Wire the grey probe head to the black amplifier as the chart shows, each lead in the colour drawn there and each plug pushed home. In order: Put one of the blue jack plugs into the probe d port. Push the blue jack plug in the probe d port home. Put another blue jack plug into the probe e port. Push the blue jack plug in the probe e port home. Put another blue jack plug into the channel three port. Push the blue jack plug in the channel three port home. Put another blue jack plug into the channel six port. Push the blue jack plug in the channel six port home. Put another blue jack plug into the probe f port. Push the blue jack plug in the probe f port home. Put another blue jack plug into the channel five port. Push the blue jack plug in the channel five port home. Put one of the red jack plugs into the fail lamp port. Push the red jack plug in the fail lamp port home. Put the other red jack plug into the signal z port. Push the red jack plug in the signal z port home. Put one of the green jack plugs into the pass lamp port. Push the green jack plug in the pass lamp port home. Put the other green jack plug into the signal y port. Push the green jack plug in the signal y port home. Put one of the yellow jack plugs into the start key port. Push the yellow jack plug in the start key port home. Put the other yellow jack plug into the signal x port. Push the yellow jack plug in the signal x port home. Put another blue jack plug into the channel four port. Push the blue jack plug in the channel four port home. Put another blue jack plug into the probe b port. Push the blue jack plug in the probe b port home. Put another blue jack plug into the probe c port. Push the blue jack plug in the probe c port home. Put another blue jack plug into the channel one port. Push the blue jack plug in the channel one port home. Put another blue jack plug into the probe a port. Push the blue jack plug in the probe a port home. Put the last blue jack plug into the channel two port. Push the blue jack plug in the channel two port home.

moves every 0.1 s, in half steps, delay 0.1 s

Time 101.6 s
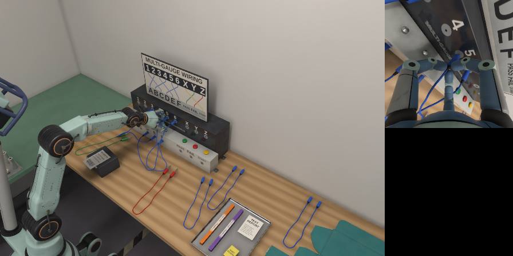C540 R454757571550561561587461469009t500488632i512507633m489506633e367695470

Rt500504501m501500500
Rt500502499i496498498m503498498
Rt500506495i490494494m509494493
Rt500509492i485492490m514491488
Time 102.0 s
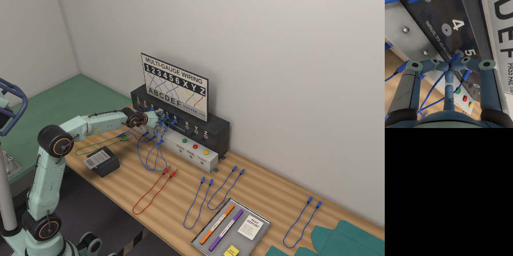C540 R454757571550561561587461469007t500491633i512506632m491506633e367695469

Rt500508494i488493492m512492490
Rt500506496i494497497m510494493
hold
Rm510493493
R502498502i496498498m509494494
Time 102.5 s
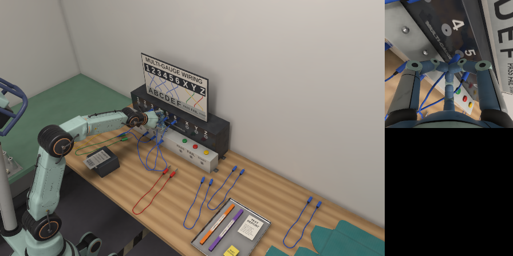C540 R454757571550561561587461469001t500491632i506503629m492506633e367695469

R502494502t500503498i499500500m505496496
R503496505i498499500m506496496
R506498509t500504497m507495495
R508500509t500505497i497498499
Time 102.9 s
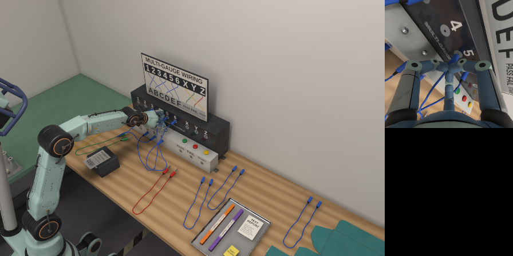C540 R454756571550562561587461469002t500491632i506503630m492505633e367696470

R508500511i496498498m508495494
R509502512t500506497m509494494
R511502514t500507496i495498497m510494493
R513502514
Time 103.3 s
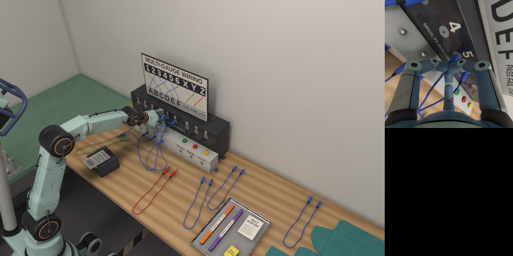C540 R455756572550562561587461469002t500490632i506503629m491505633e368696471

R511504514t500508495i494497496m512494492
R508502511
Rt500509495i493496496m513493491
R508502511
Rt500510493i492496494m514492489
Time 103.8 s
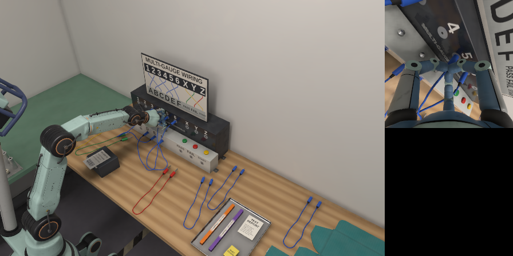C540 R456756573549562561587461469001t500490632i506503629m491505632e368697471

hold
R503502505
R498500500500500500500
R498500498t500507495i495498496m510494492
Rt500499499i502502501m502499497
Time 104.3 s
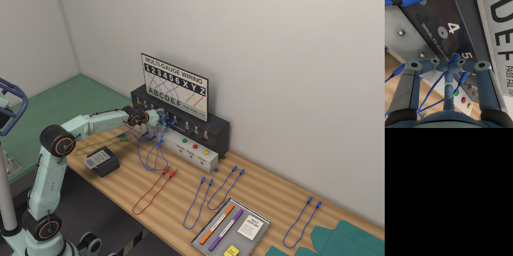C540 R455756572549562561587461469001t500491632i506503629m492505633e368696471

Rt500494500i507504503m496502500
Rt500493501i508505504m494503501
Rt500494501m494503501
Rt500498500m497502500
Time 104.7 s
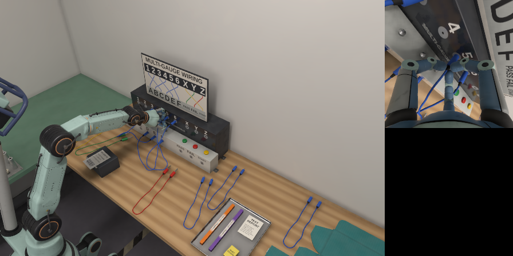C540 R455756572549562561587461469014t500484633i512507632m487508633e368696471

Rm499500500
R500500498t500496500i504502500m497502500
R494494493
R489486488
R483474477t500499500
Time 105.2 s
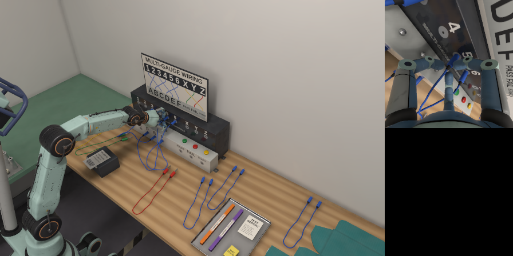C540 R455755571549562561587461469023t500480633i516509633m483510633e366695469

R480466463498498502500
R487474437493498506500
R497490415489496508500
R509506404489494508500
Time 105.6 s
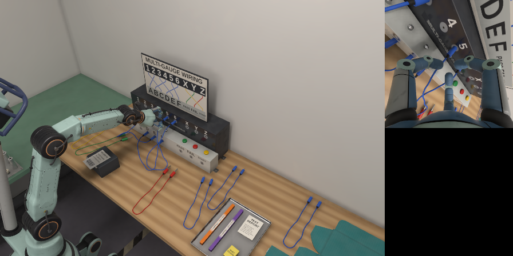C540 R451750561547565560588462471024t500480632i517510633m483510633e360691461

R515518405488494509500
R517526405488496509500
R518526402488496509500
R518526402486494509500
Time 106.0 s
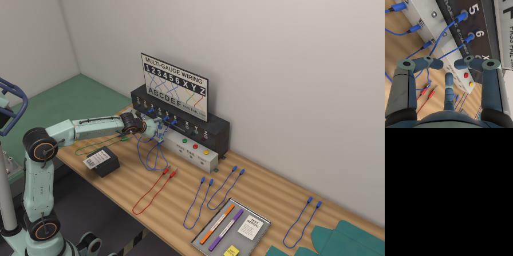C540 R454754539540572556591466478024t500480632i517510633m483510633e357689457

R519526404486494509500
R518526402486496509500
R519526404487496507500
R519528404485494507500
